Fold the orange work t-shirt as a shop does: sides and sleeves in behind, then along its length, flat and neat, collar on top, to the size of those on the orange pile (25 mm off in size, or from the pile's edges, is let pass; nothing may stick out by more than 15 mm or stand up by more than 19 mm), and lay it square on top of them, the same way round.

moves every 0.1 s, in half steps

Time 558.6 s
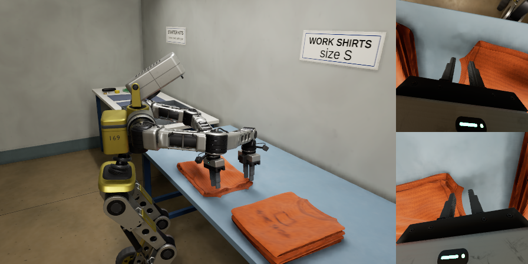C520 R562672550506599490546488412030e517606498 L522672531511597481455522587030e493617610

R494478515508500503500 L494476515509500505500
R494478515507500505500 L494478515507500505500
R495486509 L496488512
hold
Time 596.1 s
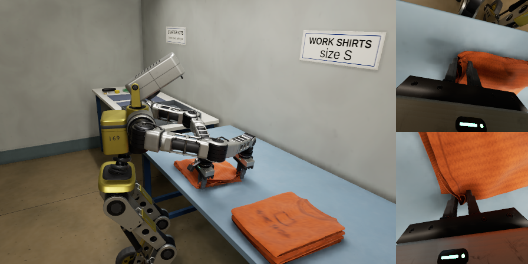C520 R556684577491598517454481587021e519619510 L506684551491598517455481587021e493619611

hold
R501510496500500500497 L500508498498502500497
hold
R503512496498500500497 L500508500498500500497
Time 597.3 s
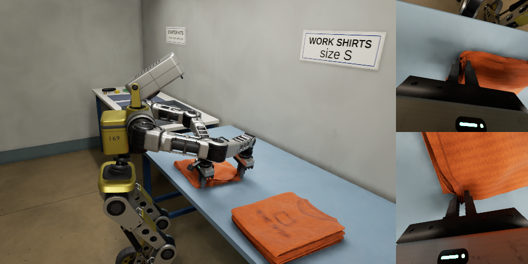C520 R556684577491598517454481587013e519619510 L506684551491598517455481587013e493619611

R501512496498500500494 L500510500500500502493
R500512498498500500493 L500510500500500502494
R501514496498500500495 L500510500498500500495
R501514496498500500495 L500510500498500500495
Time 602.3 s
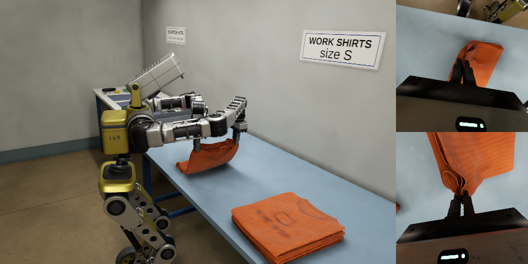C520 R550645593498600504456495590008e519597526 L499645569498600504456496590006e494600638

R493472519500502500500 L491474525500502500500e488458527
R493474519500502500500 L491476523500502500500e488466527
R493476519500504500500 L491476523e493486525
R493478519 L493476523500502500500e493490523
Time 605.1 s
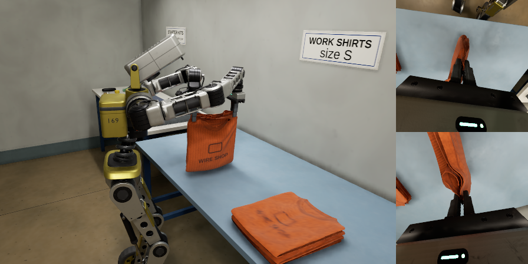C520 R546610603498600503460496592008e516569537 L495610581499600504460496592006e488565650

R500458500e500458500 L500456500e500458502
R500460500e500460498 L500460500e500460502
R500468500e503462496 L500470500e502464502
R500482500e503476496 L500484500e500476502
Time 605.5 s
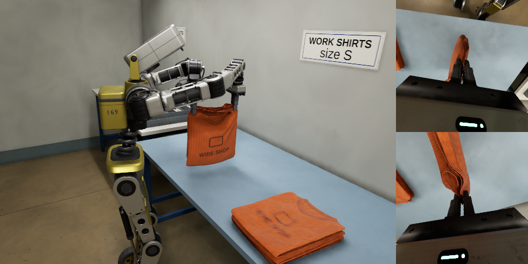C520 R546602603498600503460496592008e516560537 L495602581499600503460496592006e488557650

R502496500
hold
hold
hold
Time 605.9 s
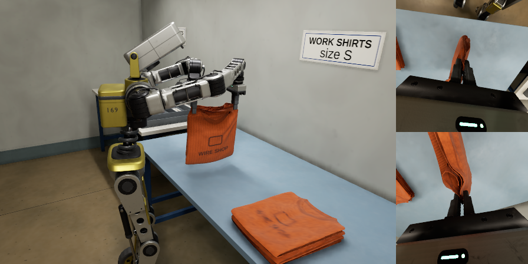C520 R547601603498600503460496592008e516559537 L495601581499600503460496592006e488556650

hold
L500498500
hold
hold
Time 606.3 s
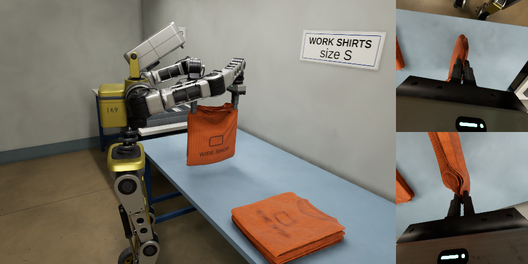C520 R547601603498600503460496592008e516559537 L495601581499600504460496592006e488556650

hold
hold
hold
hold
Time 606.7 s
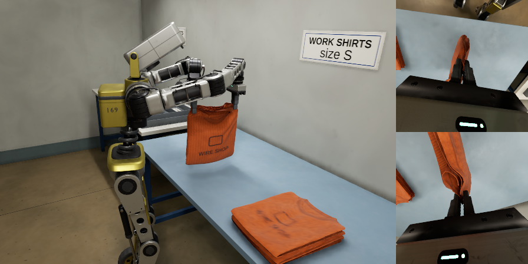C520 R547601603498600503460496592008e516559537 L495601581499600504460496592006e488555650

hold
hold
hold
hold
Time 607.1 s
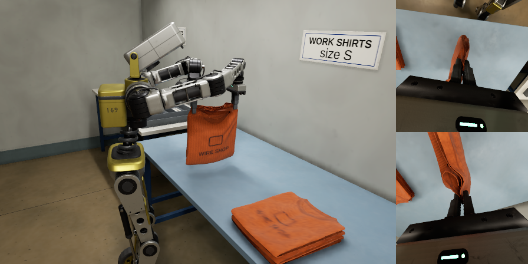C520 R547601603498600503460496592008e516559537 L495601581499600504460496592006e488555650

hold
hold
hold
hold
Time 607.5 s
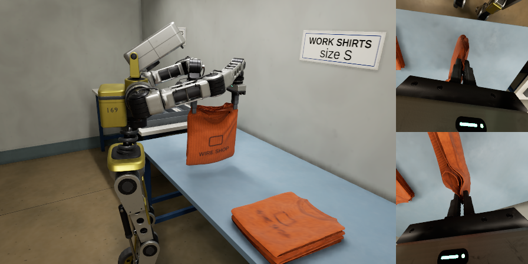C520 R547601603498600503460496592008e516559537 L495601581499600504460496592006e488555650

hold
hold
hold
hold
R501498496500504498500 L497498504498506500500
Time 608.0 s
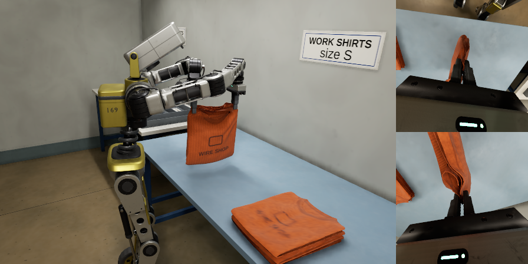C520 R547601603498600503460496592008e516559537 L495601581499600504460496592006e488555650

R501496492500510498500 L495496507498510500500
R501496490500512500500 L493496509500512500500
R501496490500512500500 L493496509500512500500
R502496488500512500500 L494496511500514500500
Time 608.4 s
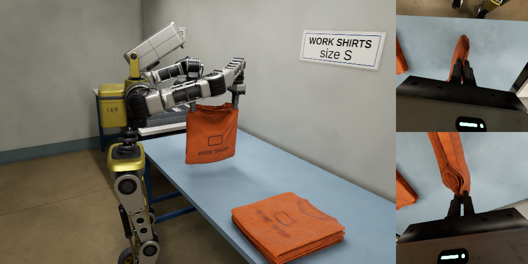C520 R547600601499600503468497595008e516558535 L494601582499600503468497595006e488556652

R502496488500514500500 L494496513500514500500
R500494486500516500500 L492494513500514500500
R500494486500516500500 L492494513500514500500
R500494484500516500500 L492494513500516500500
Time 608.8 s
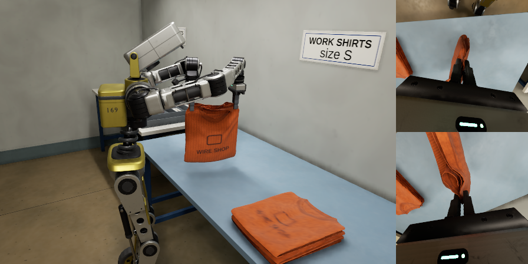C520 R547599598500600503478497598008e517558532 L492599585500600503478497598006e487556655

R500496482500516500500 L492496515500518502500
R498496482500518500500 L494496517502518502500e490490517
R496494481500518500500 L494494517502518500500e484476518
R494494481500518500500 L494492517500518500500e485484518
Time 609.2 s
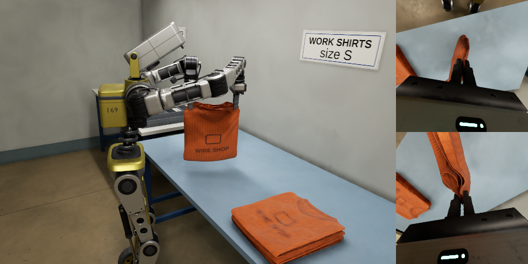C520 R547598594501600504491497600008e517557527 L491598589500600503491497600006e485554658

R494494481502520502500 L492494517500520500500
R494494481502520502500 L493494519500520500500
R495494479500522500500 L495494520500520500500
R493492479500522500500 L495494520500522500500
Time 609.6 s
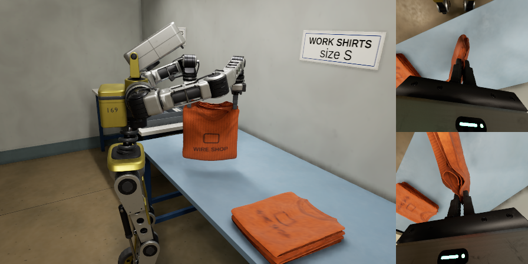C520 R545597589501600504506496600008e518556522 L490597593500600503506497600006e483555662

R491494477500522500500 L495494520500522500500
R491494477500522500500 L497494520500522500500e485492518
R489494478500522500500 L497494520500522500500e479480521
R487494478500524500500 L497494520500524500500e483490520
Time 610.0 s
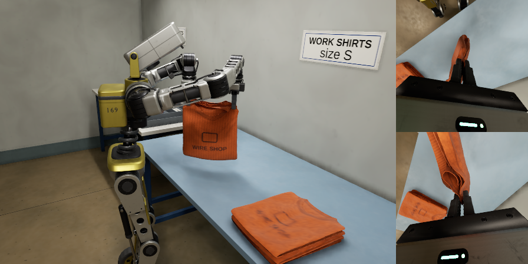C520 R543596584501600504523496597008e517555516 L489596597501600503523497597006e479553667

R487494478500524502500 L497494522502524500500e489504519
R487494476500524502500 L499494520502522500500e492506515
R485494478500524500500 L501494520500522500500e490506517
R481494477500524500500 L501494520500524500500e483496520
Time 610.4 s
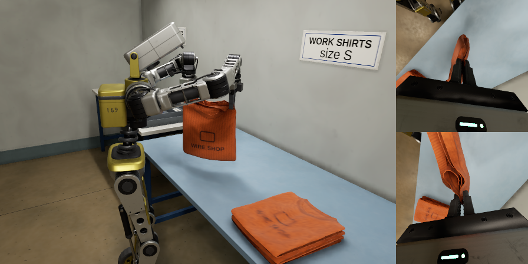C520 R540595580502600504540496591008e516554510 L489595602501600503540497592006e477554670

R481494477498524500500 L501494520500524500500e479486519
R481494479498524502500 L502494518500524500500e484492514
R479494479500524502500 L504494517500524500500e488502515
R479496479500524500500 L504496519500524500500
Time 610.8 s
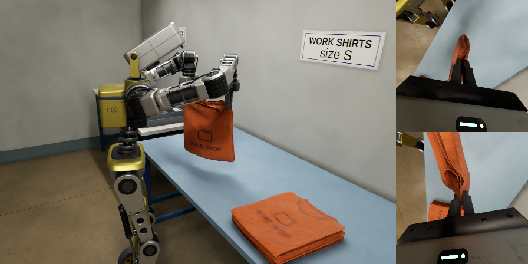C520 R535594575502600503556496583008e515553505 L489594606502600502556497583006e474553674

R477494479500524500500 L504494517500524500500
R476494481500524502500 L504494517500524500500e486496514
R476494483500522502500 L506494515500524500500e482486514
R474496482498522502500 L506496515500522500500e487494510
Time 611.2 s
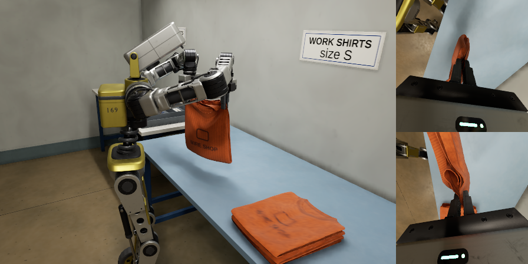C520 R530592571502600503570497572008e514552500 L490592610502600502570497571006e471553677

R474496482498524500500 L506496513500522502500e493504509
R474496484500524500500 L506496513500522502500
R474496484500522502500 L507494511500522500500
R474496486500520502500 L507496511500522500500
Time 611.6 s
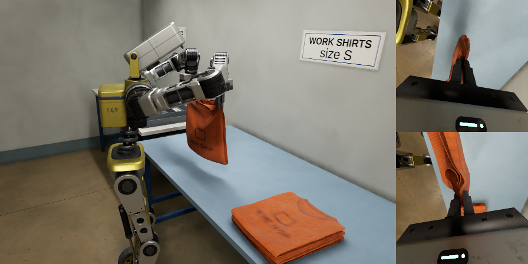C520 R525592567502600502581497559008e512551496 L492591613502600501581498558006e469554679

R473496488500522502500 L507496509500522500500e491496507
R473496488500520502500 L507496509500520500500e487486506
R473496488500520502500 L507496507500518500500e491490505
R473496490500520502500 L507496507500518502500e497500504
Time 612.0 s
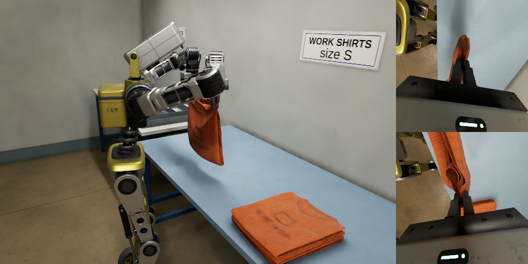C520 R519591564501600501589498545008e510549493 L493591614502600500589498545006e468553680

R475498491498518502500 L507496507500518502500
R477498493498516500500 L507496505500518500500
R477496493500516500500 L507498505500516500500
R479496493500516502500 L506498503500516500500
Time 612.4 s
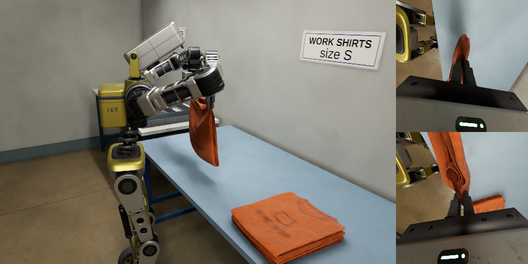C520 R513590563501600500594499534008e509548491 L495590616501600500594499533006e468554680

R481498493500516502500 L506498503500514500500
R482498496500514502500 L506498503500514502500e498496500
R484498498500512500500 L504498503500512502500
R490498499 L502498500
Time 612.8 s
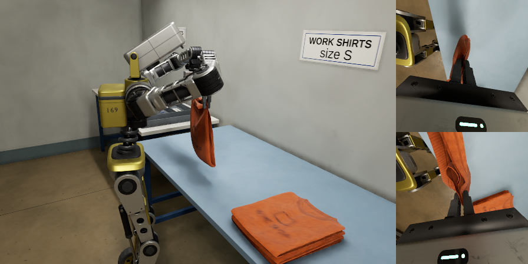C520 R509590562500600500597500523008e508547490 L496590616500600500597500523006e468554680

hold
hold
hold
hold
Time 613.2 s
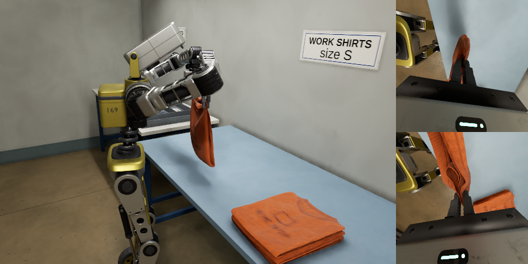C520 R509590562501600500597499523008e508547490 L496590616500600500597500523006e468554680

B499500498
B493500491
B482500478
R494498497 B471501463
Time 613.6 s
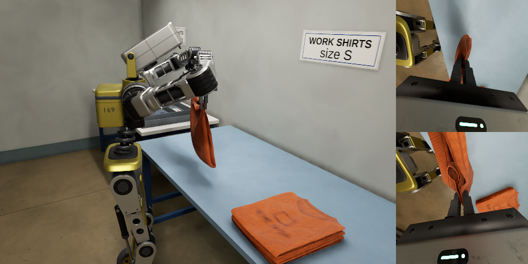C520 R504590557500600500598500518008e502547487 L494590612499600500598501519006e468554678

R492496495e494494495 L494496497500502498500 B462502450
L498498498 B454502441
R500500498500502500500 B448503434
L498498498 B445504429
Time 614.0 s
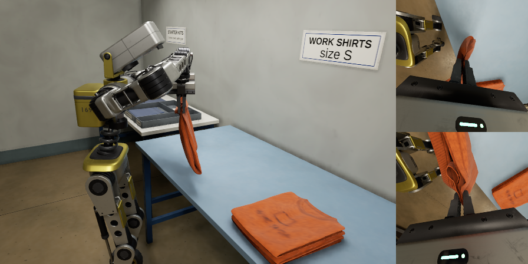C520 R479590538500600500600500499008e467546471 L480590594500600500600500499006e467554665

B444504427
R498498502 B445504428
B448503432
B453503439
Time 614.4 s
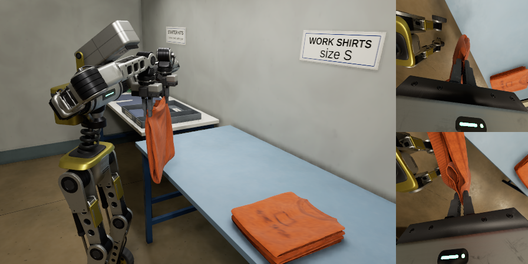C520 R447590524501600500598499478008e420546461 L459590578500600500598500478006e462554650

B460502448
B469502459
B480501473
B491500487
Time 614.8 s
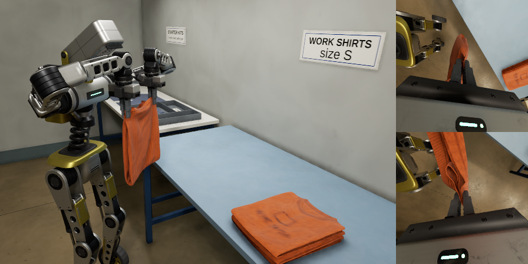C520 R429590519501600500595499467008e392546460 L448589572500600500594499467006e458554642

R507502501 L503502503 B499500493
B503500487
B506500475
R497498499 L499498498 B507499462
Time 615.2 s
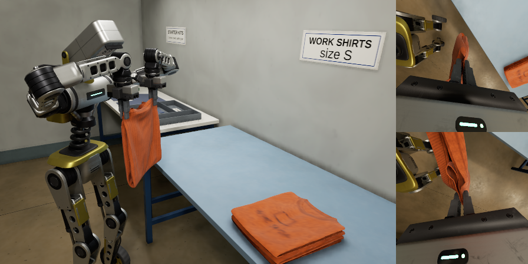C520 R429590515500600500593500462008e388546458 L450590567500600500593500462006e462554637

R498500496 B509499451
L501500497 B511499442
R499500498 B513499434
B514499429
